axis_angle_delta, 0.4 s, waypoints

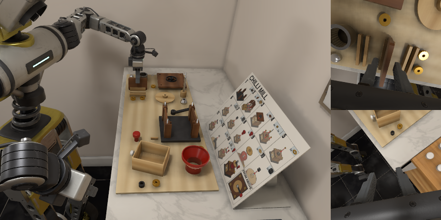R 397 -282 220, 5 50 -86, 100 -9 0, 42. L 242 478 74, -1 0 -100, 34 -94 0, 32. Camera 647 -587 706, -19 79 -58, 96 27 6

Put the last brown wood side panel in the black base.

right position: 0.0 0.0 0.0
left position: 0.0 0.0 -0.3; rotation: -0.04 -0.97 -0.24 0.7
